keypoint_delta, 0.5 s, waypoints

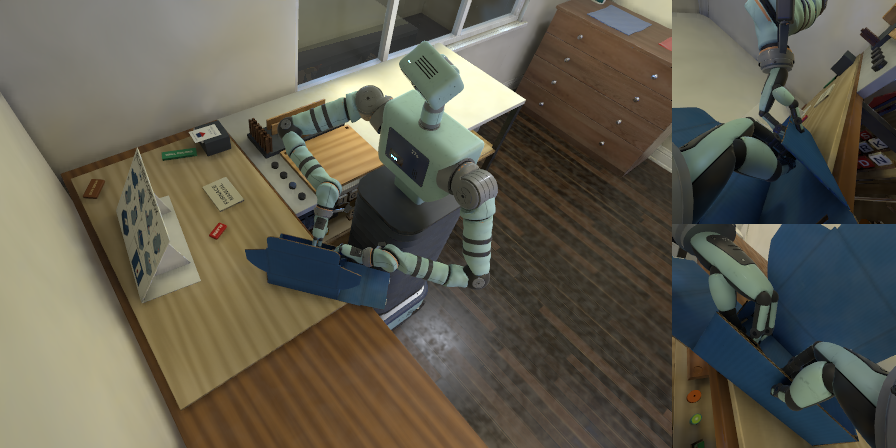R 40 1180 806, -4 99 -10, -30 -11 -95, 0, tips 13 34 103, 17 43 104, 4 45 104. L 100 1187 767, -57 82 12, 80 58 -18, 0, tips 13 -39 102, 18 -46 106, 3 -39 104. Base. Camera 2050, 7 79 61, 100 -9 0

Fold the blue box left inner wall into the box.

R500507500502500505499499497t505532479i498477486m500490494 L566506464479486495481483492t499501500i500502499m500499500 B500500500
